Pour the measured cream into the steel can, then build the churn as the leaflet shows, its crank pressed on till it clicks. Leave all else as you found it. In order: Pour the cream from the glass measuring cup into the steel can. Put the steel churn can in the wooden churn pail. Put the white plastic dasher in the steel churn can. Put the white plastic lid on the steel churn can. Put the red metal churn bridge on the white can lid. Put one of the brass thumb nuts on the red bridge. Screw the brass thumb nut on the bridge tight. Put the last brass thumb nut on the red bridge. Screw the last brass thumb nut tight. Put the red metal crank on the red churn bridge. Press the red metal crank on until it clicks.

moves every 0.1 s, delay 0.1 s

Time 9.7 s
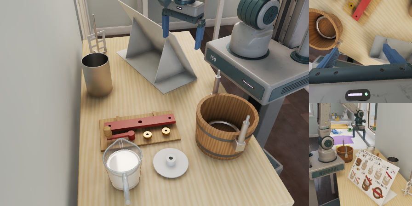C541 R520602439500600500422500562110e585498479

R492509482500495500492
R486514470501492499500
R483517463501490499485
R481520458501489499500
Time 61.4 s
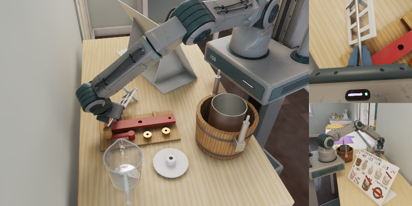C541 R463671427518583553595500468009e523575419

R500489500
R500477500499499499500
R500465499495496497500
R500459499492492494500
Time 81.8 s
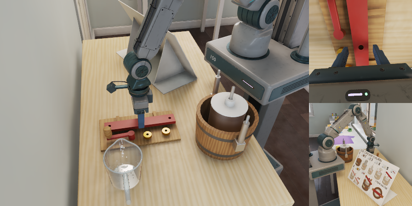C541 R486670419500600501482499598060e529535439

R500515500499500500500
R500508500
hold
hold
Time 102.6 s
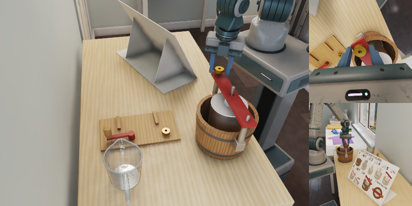C541 R552625431500600500599500488042e598502469

R499499500500443500500
R500500500500444500500
R500500500500444500500
R500500501500443500500
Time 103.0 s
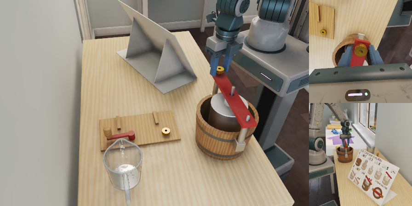C541 R552625431500600500575500566042e596501471

R500500501500443500500
R500500500501444500500
R500500500501444500500
R500500500500443500500
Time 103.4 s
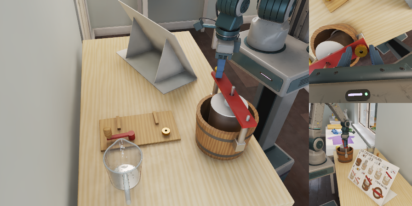C541 R552625431500600500502500600042e594501473

R500500500500443499500
R500500500501444500500
R500500500501444500500
R500500500500443500500
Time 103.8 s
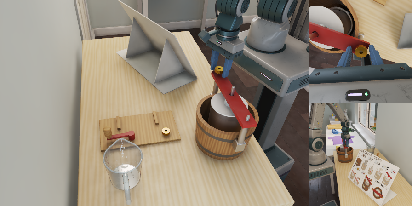C541 R552625431500600500435500576042e593501474

R499500501500443500500
R499500500500444500500
R500500500500444500500
R500500500500443500500
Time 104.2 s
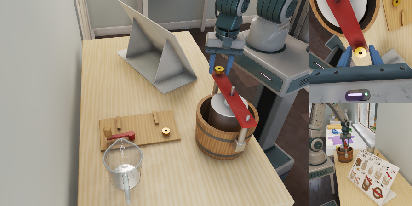C541 R552625431500600500400500503042e592501475

R500500501500443500500
R500500500501444500500
R500500500501444500500
R500500500500443500500
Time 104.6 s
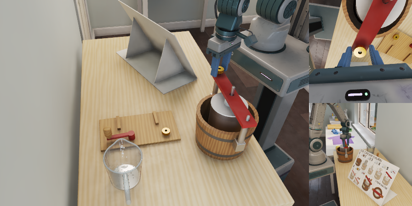C541 R552625431500600501439500421042e589501477

R500500500500443500500
R500500500500444500500
R500500500500445500500
R500500500500462500500
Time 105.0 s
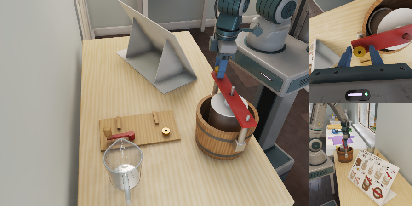C541 R552625431500600500517500401042e588502479

R500500500500484500500
hold
hold
R500500500500501500460
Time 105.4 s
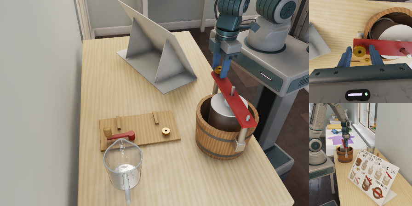C541 R552625431500600500531500405042e587502479

R500500500500501500460
R500500500500500500460
hold
R500500499499501500500
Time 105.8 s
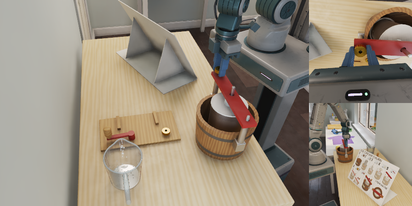C541 R552625431500600500530500405028e587502479

R500500499499519500500
R500500499500541500500
R500500499499554500500
R500500499499557500500
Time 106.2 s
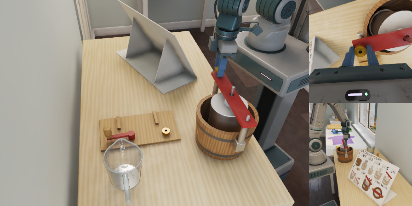C541 R552625431500600500482500402028e588501478

R500500499500557500500
R500500498499557500500
R500500498499557500500
R500500498500557500500
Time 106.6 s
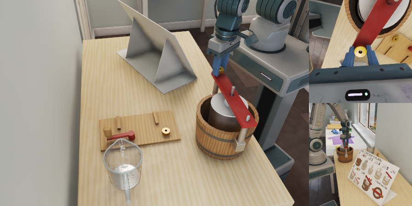C541 R552626432500600500421500439028e590501477

R500500498500557501500
R500500498499557501500
R500500498499557500500
R499500498499557500500
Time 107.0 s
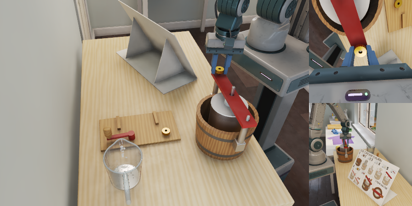C541 R553626432500600501404500527028e591501475

R499500498499557501500
R499500498499558501500
R499500498499558500500
R499500498500557500500
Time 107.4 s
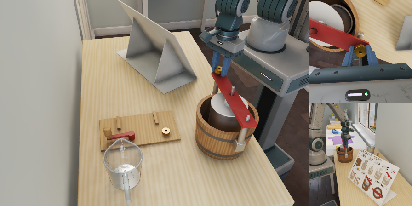C541 R553626431500600500447500585028e593501474

R499500498500557501500
R499500498499557501500
R499500498499557500500
R499500499499557500500
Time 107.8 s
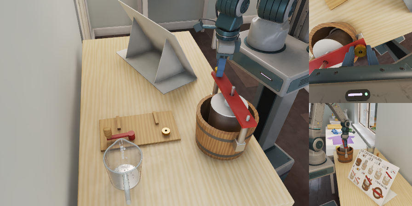C541 R553626431500600500527500596028e594501473

R499500499500557501500
R499500499500557500500
R499500499499557501500
R499500499499557501500
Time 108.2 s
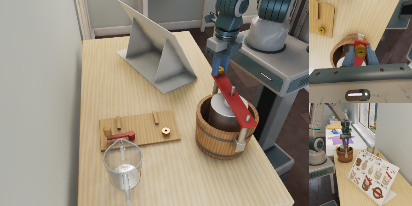C541 R552626431500600500594500535028e596501471

R500500499499557500500e507501493
R500500499500557500500
R500500499500557501500
R500500499500555501514
